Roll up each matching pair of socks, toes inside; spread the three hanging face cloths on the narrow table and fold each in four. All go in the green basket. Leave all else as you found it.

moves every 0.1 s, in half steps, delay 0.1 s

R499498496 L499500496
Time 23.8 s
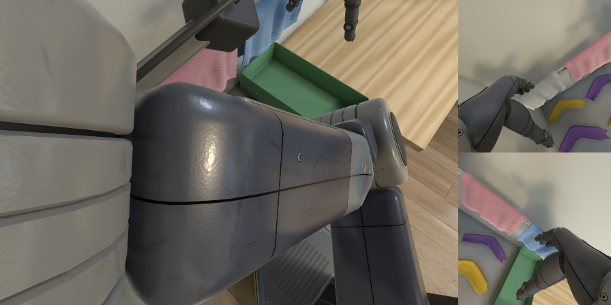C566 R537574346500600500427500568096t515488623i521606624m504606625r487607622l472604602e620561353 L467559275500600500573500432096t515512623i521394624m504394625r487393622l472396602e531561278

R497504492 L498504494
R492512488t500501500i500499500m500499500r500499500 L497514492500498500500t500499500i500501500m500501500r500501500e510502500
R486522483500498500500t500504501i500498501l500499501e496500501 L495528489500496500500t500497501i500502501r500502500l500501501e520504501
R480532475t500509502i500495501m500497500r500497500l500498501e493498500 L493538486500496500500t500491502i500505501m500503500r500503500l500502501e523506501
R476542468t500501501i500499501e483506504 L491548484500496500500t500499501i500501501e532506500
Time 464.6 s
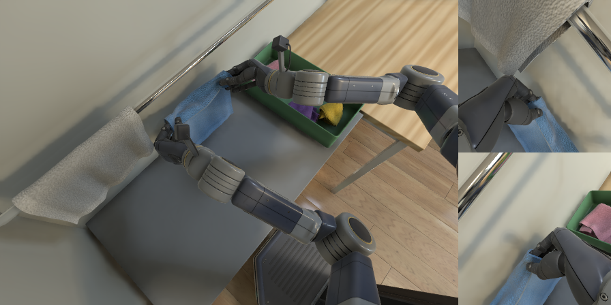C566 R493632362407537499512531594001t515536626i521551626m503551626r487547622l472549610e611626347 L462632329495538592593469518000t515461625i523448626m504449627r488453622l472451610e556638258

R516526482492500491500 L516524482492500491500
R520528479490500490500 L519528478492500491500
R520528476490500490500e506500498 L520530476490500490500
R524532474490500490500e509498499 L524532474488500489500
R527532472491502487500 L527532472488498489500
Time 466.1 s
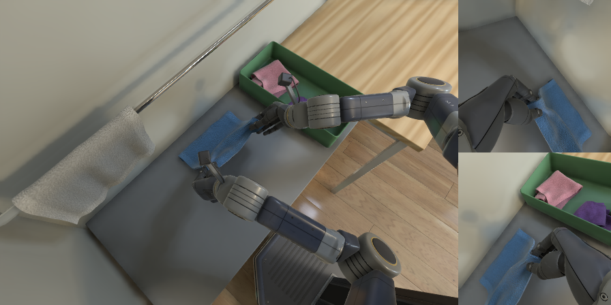C566 R516661341426565486529550581001t514536626i521551626m503551626r487547622l472549610e619632342 L484660308509566575579450534000t515461625i523448626m504449627r488453622l472451610e569642247

R525530473488500486500e503502498 L525532473487500487500
R525530473490502485500 L525530473487500487500
R525530473490502485500 L525530473486498490500
R524528474491500487500 L524528474486498490500
R522528475491500487500 L525528476488500489500
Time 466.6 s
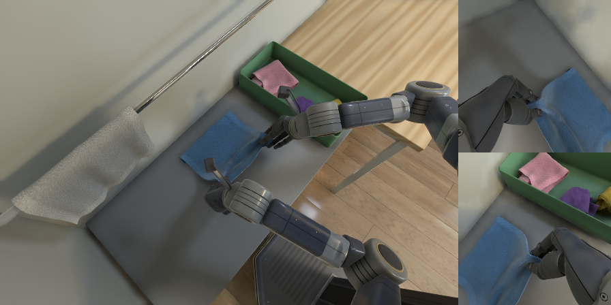C566 R524671333436574479538554575001t514536626i521551626m503551626r487547622l472549610e620634341 L493671300517574565573446543000t515461625i523448626m504449627r488453622l472451610e571643245

R522526475491500487500e497502499 L523526477488500489500
R521524478491502487500e496500501 L521526478486500490500
R520524479491502487500e494502499 L520524479486500490500
R519524478491500487500 L518522480489500491500
R517522479492500488500 L518522480490498492500
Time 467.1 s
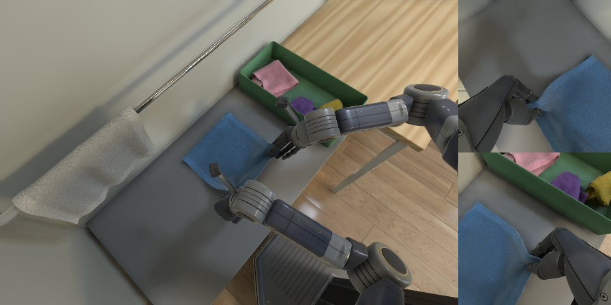C566 R530678328444579474545555570001t514536626i521551626m503551626r487547622l472549610e619635340 L498677295523579556568445549000t514461625i523448626m504449627r488453622l472451610e572643243

R516518482493500490500 L515520480490498492500
R516518484493500490500 L516518482492500491500
R514516485493500490500 L514516485493500493500
R511512488494500492500 L511514488491500494500
R508508490495500493500 L508510490494500495500
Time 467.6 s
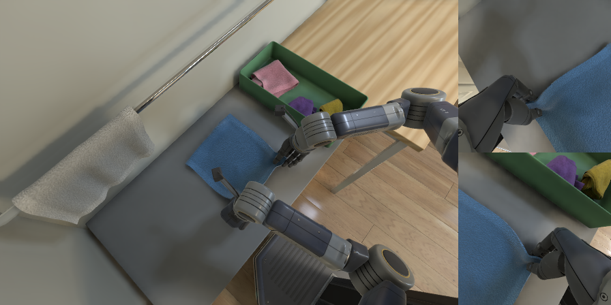C566 R534683324452582468550555566001t514536625i521551626m503551626r487547622l472549610e619637339 L503683291529582550563445555000t514461625i523448626m504449627r488453622l472451610e573643243

R504506492 L504504492498500497500
R501502494499500498500
L501500497
hold
hold
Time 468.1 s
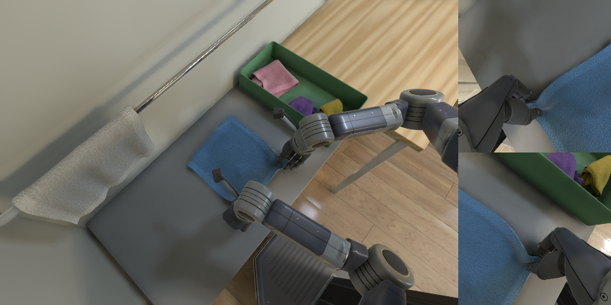C566 R535685323454582466552555565001t514536625i521551626m503551626r487547622l472549610e619637339 L504684290530582548562445556000t514461625i523448626m504449627r488453622l472451610e573643243

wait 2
R504498495 L504498495
R507498493 L506498491499500498500
R509500489 L509500489
R511500485499500498500 L513500487
R515498483e507496500 L513498484
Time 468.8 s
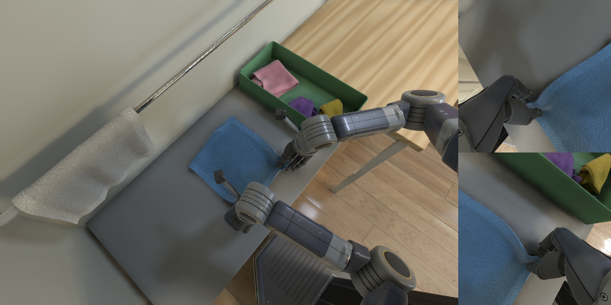C566 R537685321455582466552555565001t514536625i521551626m503551626r487547622l472549610e620638338 L506684288531582547562445556000t514461625i523448626m504449627r488453622l472451610e574643241

R518498483 L515498483
R516498484 L515500483499500498500
R513500484499500498500 L514500485
R509500489 L511500488
R506498491 L506500491
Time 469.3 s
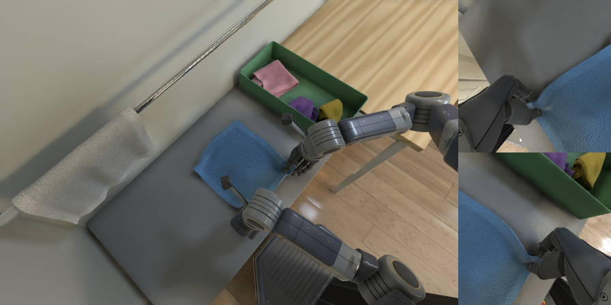C566 R541685317455583466552555565001t514536625i521551626m503551626r487547622l472549610e623638337 L510684284531583547561445556000t514461625i523448626m504449627r488453622l472451610e577644237

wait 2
L501498497
hold
Rt503523492
Rt502519494i499491497m501496497r500502500l500502500 Lt502484494i497509496m500505496r500498500l500498500
R501498497t501510497i499500499m501500498r500506500l500507500 L501498497t501492497i498503498m500501497r500495500l499495500
R502496499503500501500t501501499i499506500m500505499r500510500l500509500 L501496497499500503500t501502499i499494499m500494498r500489501l500491500
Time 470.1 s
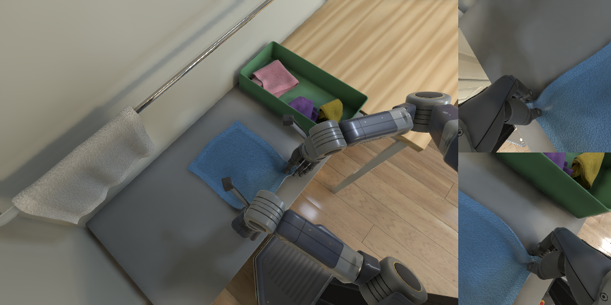C566 R541685317455583465552555565001t514536625i521552626m504553626r487549622l472551609e623638337 L510684284532583547561445556000t513460625i521447626m503448626r488451622l472449610e577644236

R502494499t501503499i499504499m500503499r500507500l500506500 L499496496t502501500i499498499m501497499r500494500l499493500
R503494498503500501500t501497499i500508498m500508500r500508500l501506499 L498496494499500503500t502508500i499492499m501492499r500492500l500491500
R503494498t501501499i501507497m500503500r500503500l500503500 L498494494499500503500t501506500i499495500m501495500r500496499l501495500
R506496501503500498500t501493499i501513497m500507500r500508500l500507500 L497494492499500503500t500508500i500492500m500493500r500492500l501493500
R507496503505502497500t500496500i500506501m500503500r500504500 L496496491499500503500t500503500i500497500m500497500r500496500
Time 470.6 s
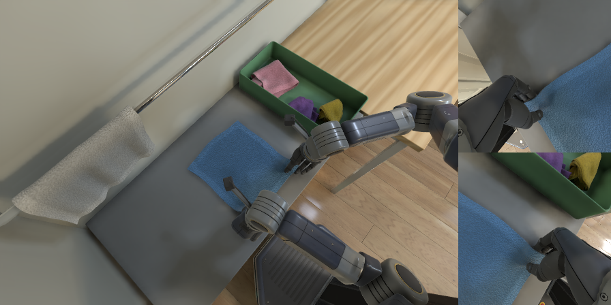C566 R542683318456584468552554566011t515535624i521561623m504560625r487559622l472561609e623637337 L510683283529584546563447557014t515467624i520439625m504439625r488440621l472438610e578644235

R509496503t500492500i500506502m500507500r500508500l500508500 L494498487497500502500t500506500i501494500m500494500r500493500l500493500
R512496507503500498500t500494500m500506500r500506500l500507500 L493498486497500502500t500503500i500497500m500496500r500496500l500496500
R513496508t500493500i500504500m500507500r500507500l500508500 L491496484497500502500t500507500i500494500m500493500r500493500l500493500
R513496508502500496500t500496500i500502500m500503500r500503500l500504500 L490496485t500504500i500497500m500497500r500497500l500496500
R513494508504500495500t500495500i500505500m500505500r500505500l500505500 L488494486498498504500t500506500i500494500m500494500r500494500l500494500
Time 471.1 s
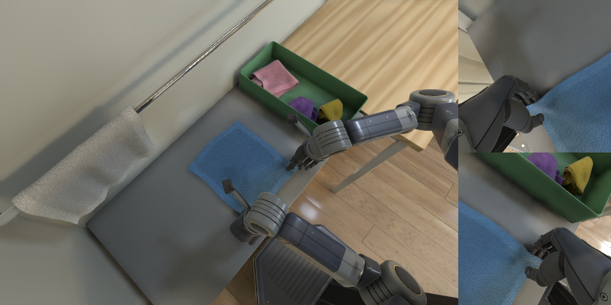C566 R545683320457585470554551567028t515525624i521568625m504569625r487569622l472571609e625636338 L508682280528586544564450558027t515474624i521432625m504432625r488431622l472430610e577645235

R510490510505502497500e502486511 L487490487496498505500i500497500m500497500r500497500l500497500
R506482513505502497500t500495500i500505500m500504500r500505500l500504500 L486484490496500505500t500505500i500495500m500496500r500495500l500496500
R503478512504500495500m500503500l500503500 L485480493496500505500m500497500l500497499
R501482509 L489480495t500503500
R502486506503500498500 L492486496498498501500r500499500
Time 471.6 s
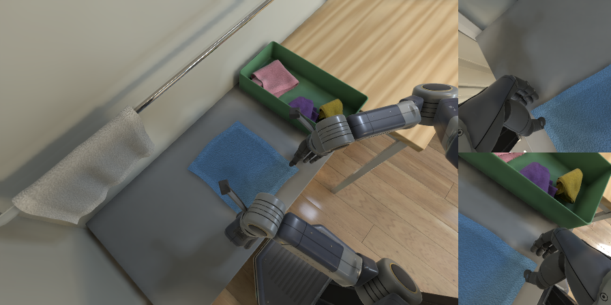C566 R547679324460588474556546569039t515520624i521574625m504574625r487575622l472576609e624633340 L504679278524588541565454560039t515480624i521426625m504426625r488425622l472424609e575645237

Rl500501500 L495492496l500499500
hold
R499498498
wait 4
R502500499 L500502500
hold
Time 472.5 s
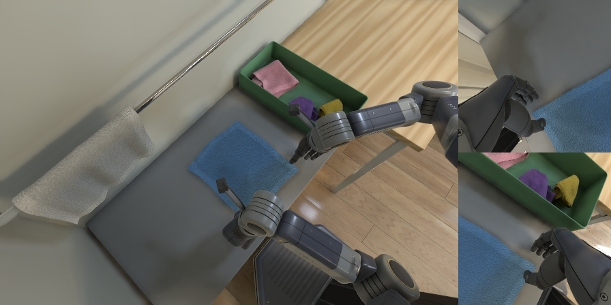C566 R547678325461589475557545569040t515519624i521574625m504575625r487575622l472577609e624632341 L503677277523588541565455561041t515481624i521426625m504425625r488425622l472423609e575645238

L501500497
hold
hold
R497496499502496499500 L497496499499506503500
R496492501503492501500 L497492502501510504500
R492488503506486501500 L493488505501514504500
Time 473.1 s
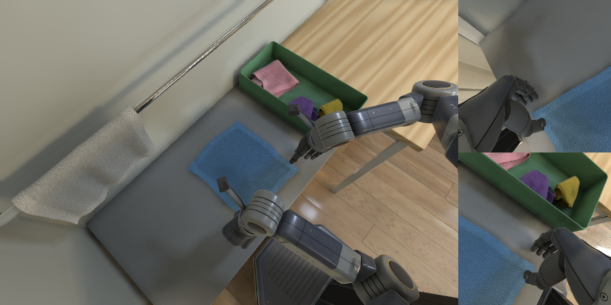C566 R547677325462589474555544571040t515519624i521574625m504575625r487575622l472577609e624632341 L503677278523589540568456559041t515481624i521425625m504425625r488425622l472423609e574645237

R490484507508480502500 L493486507500520507500
R488482508510476500500 L490484510501524509500e494504502
R487482509510474500500 L488482511501526509500
R485482510510472500500 L486482512502526511500
R485482510510472500500i500501500r500501500e497470517 L486482512501528512500
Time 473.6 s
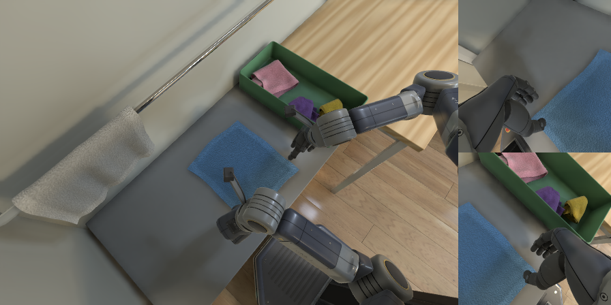C566 R543672328468591474534537587040t515519624i521574625m504575625r487575622l472577609e622626345 L499672281524591534584463539041t515481624i521425625m504425625r488425622l472423609e572647237

R483484511511472502500e499470516 L485484513500528510500
R483484511511472502500e499474513 L486486515501528509500
R483484511510472500500e498476511 L486486515502528511500
R482486512510472500500e500478510 L483486514502528511500
R482488512511474502500e501478509 L484488516502528511500
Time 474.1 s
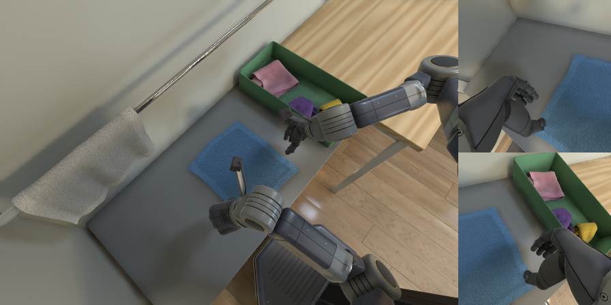C566 R539669332474593475508528596041t515519624i521575625m504575625r487576622l472577609e622619348 L495668286524593528595472514041t515481624i521425625m504425625r488425622l472423609e568649238

R482490512511474502500 L485490517502526511500
R480490514510472500500 L485492517502526511500
R480492514510472500500t500499500m500501500 L482492517500528510500i500499500m500499500r500499500
R480494514511472502500 L482494517500528510500
R479496515511472502500 L484496518502528511500
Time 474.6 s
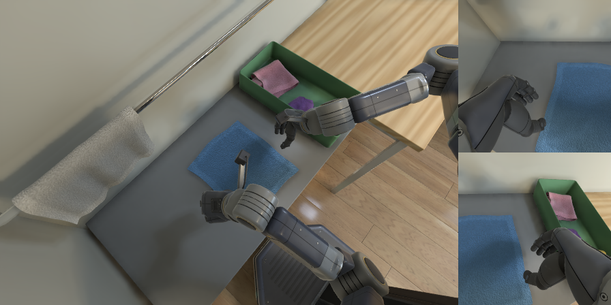C566 R534667336479595478484519597042t515519624i521575625m504575625r487576622l472577609e622613350 L490667291521595522598480491041t515481624i521425625m504425625r488424622l472423609e563651240

R479496515508474502500e501482504 L485498517502528511500
R479496515510474500500e499482506 L484498518502526511500
R476498514511472502500e498484504 L483498521502526511500
R473500514511472502500e496486505 L481500522501528509500
R473498514511472502500e493486505 L483500524501528509500
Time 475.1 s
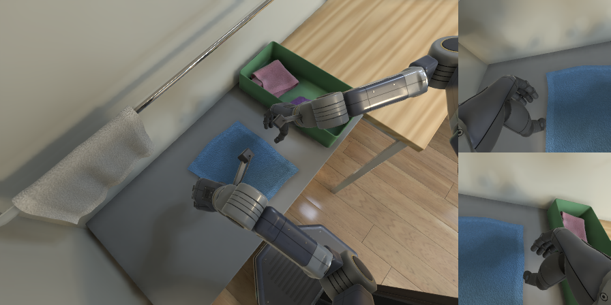C566 R527667341483597482459510591042t515518624i521575625m504576625r487576622l472577609e621609352 L485667297517597518593490464042t515481624i521425625m504424625r488424622l472423609e558652241

R472498512510474500500e492488506 L485500527502528511500
R469500511510474500500e487488506 L485500527502528511500
R467500513511472502500e486490505 L483500528501526512500
R467500513511472502500e486488505 L484500530502526511500
R466502514509472503500e483490504 L485502532502528511500
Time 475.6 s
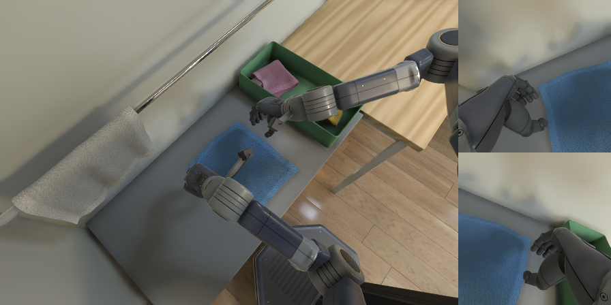C566 R518667345486598488436501577042t515518624i521575625m504576625r487576622l472577609e618605353 L481667305512598514581499441042t515481624i521425625m504424625r488424622l472423609e552652244

R465504512509472503500e482488505 L484504533502528511500
R465504512510474500500e477488506 L484504533501526509500
R466502511510476500500 L484504530501524509500
R471502510508480502500 L486504526501520509500
R480502506506484501500 L491502518502516506500
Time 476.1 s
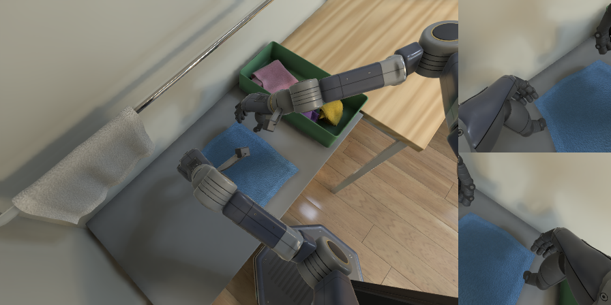C566 R509669349488599493419494559042t515518624i521575625m504576625r487576622l472577609e612602354 L476669315506599512564506423042t515481624i521425625m504424625r488424622l472423609e546651248

R486502505506490501500 L495502511502512503500
R493500500503494501500 L498500504
L499500498
hold
hold
R496506501 L495506503
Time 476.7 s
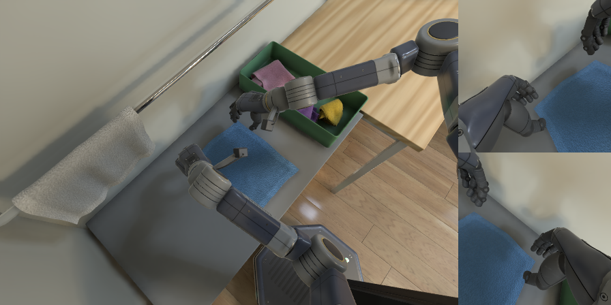C566 R507669350488599494416493554042t515518624i521575625m504576625r487576622l472577609e611602354 L475669316505599513559507420042t515481624i521425625m504424625r488424622l472423609e545651248

R490516507499502498500 L488516508497500499500
R482526512499500496500 L481524515
R477532516499500496500e464504500 L477530520496500498500
R475534517499500496500 L475536520494500499500
R478534517498500494500 L476536519494500499500
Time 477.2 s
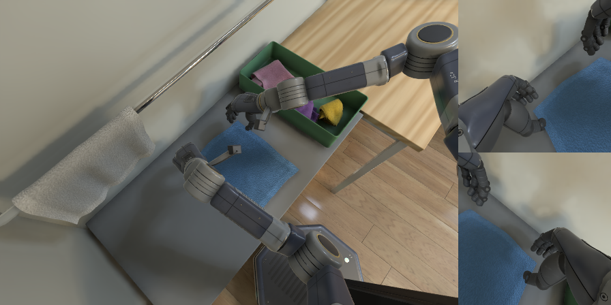C566 R503676354491599493416496555042t515518624i521575625m504576625r487576622l472577609e604604354 L470675321507599509559504420042t515481624i521425625m504424625r488424622l472423609e541649252

R485532510 L483532514496500498500
R492530506499500496500 L491530508496500498500
R495526503 L497526502e496496505
R497522499 L499522498
R502518499 L499518498
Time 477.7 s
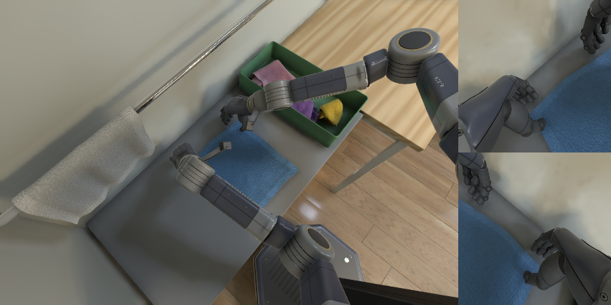C566 R499685357495600492416500554042t515518624i521575625m504576625r487576622l472577609e599608353 L467684324508599506559500420042t515481624i521425625m504424625r488424622l472423609e538647254

R502512499 L499514498
R499508498 L499508498
R499504498 L501504497
R501502497 L501504497
hold
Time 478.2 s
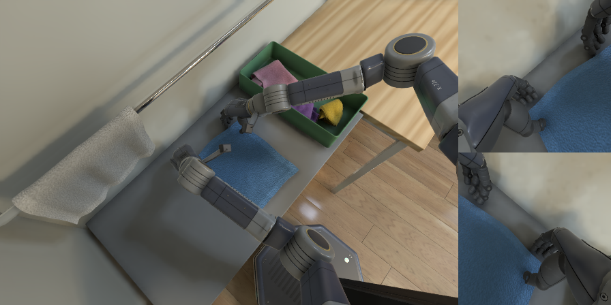C566 R499687357495600492416500554043t515518624i521575625m504576625r487576622l472577609e598609353 L467687324508599506560500420042t515481624i521425625m504424625r488424622l472423609e538648253

hold
R502502496t500503500i500498500m500498500r500498500l500498500 L501502494t500498500i500502500m500502500r500502500l500502500
R505502494t501504500m500499500r500494500l500495500 L504502492t500495500m500501500r500505500l500505500
R507502493t501509499i500495499m500497499l500495500 L506502491t500497500i500503500m500503500r500503500l500503500
R507502493t501510498i500495499m500497499r500495500l500496500 L505502489t500497500i500501500m500501500r500505500l500504500
R507502493t501515497i500492499m500495499l500497500 L504502492t501493499i500504500m500503500r500504500l500503500
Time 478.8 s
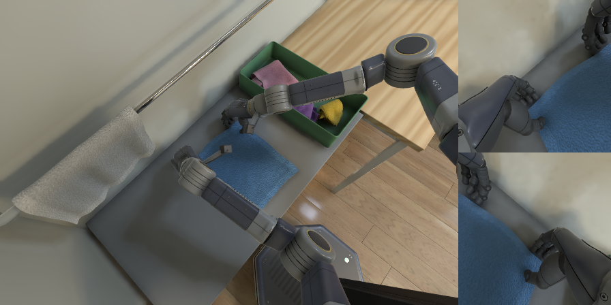C566 R500687356495600492416500554034t515523624i521572625m504573625r487571622l472573609e600609353 L467687323508599506560500420035t515477624i521427625m504427625r488428622l472426609e538649252

R505502494t501513497i499493499m500495499r500498500l500497500e503498501 L504502492t500497500i500504500m500504500r500504500l500504500
R504500495i499494499m500496500r500497500l500497500e503498501 L504502492i500504500m500504500
R504500495t500506499i500495499m500496500r500496500l500496500e503498501 L504502492t499498500i500504500m500504500r500503500l500504500
R505500494t500504500i500496500m500496500r500496500l500496500 L504502492i500504500m500504500
Rt500504500i500496500r500497500 Li500501500m499500500r500504500l501503500
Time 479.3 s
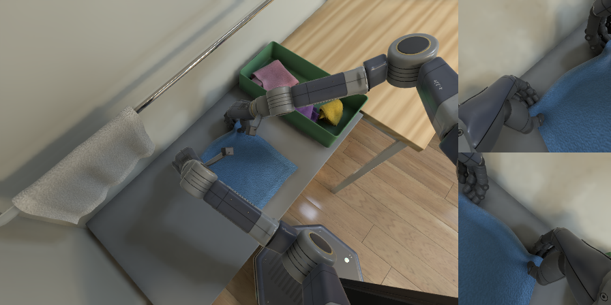C566 R502688355494600492416500554010t516539621i521562623m504566624r487565622l472567609e601609353 L468687321508599506560500420023t515470623i521433625m504432625r488434622l472432609e539650251

R504500495t500504500i500496500m500496500r500497500l500497500 L504502495t500494499i500504499m500502499l501503500
R505498497t500505499i500495499m500496500r500496500l500496500 L503502493t501488497i500507498m500503499r500503500
Rt500505499i500495499m500496500r500496500 L503500493t501487496i500508498m500504499
R502500496t500506498i500495499m500497500r500496500l501496500 Lt501490497m500504500r500502500l500502500
Ri500494499m500497500 Lt500494498i500504499r500502500l500502500
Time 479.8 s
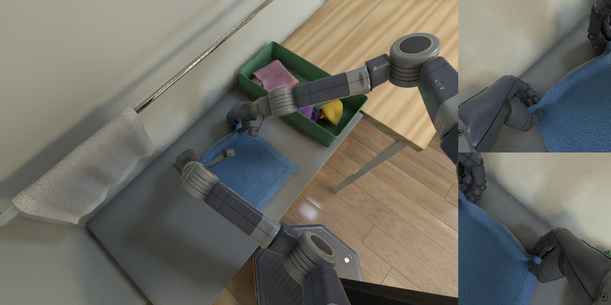C566 R503688355494600492416500555005t517541621i521560624m504561624r487560622l472562609e601609353 L469687320508599506560500420006t516459621i521440624m504436624r488437622l473435609e540650250

Rt500506498r500498500l500497500 Lm500503499r500502500l500502500
Rt500507498i500493498m500497499r500498500 Lt500495499i500504499r500502500l500502500
Lr500502500
Rm500497499r500498500l500499500 L502500496m500502500l500502500
Rt500508497i499493498 Lt500495498i499505499
Rl500499500 Lm500503500r500501500
